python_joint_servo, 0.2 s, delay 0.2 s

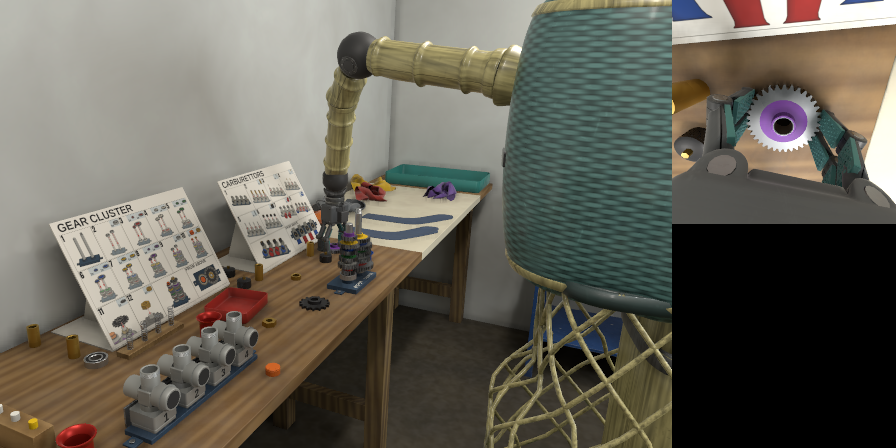R joints 101 16 -31 80 54 -36 -39, 689 -650 13, 0 0 -100, -52 -85 0, 81. Torso joints 831. Base. Camera 247 1049 601, 24 -93 -28, -97 -25 2
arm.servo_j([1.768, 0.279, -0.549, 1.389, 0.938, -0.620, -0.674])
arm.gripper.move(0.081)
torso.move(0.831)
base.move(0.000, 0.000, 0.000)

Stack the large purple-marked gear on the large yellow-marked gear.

arm.servo_j([1.773, 0.276, -0.551, 1.395, 0.937, -0.615, -0.674])
arm.gripper.move(0.072)
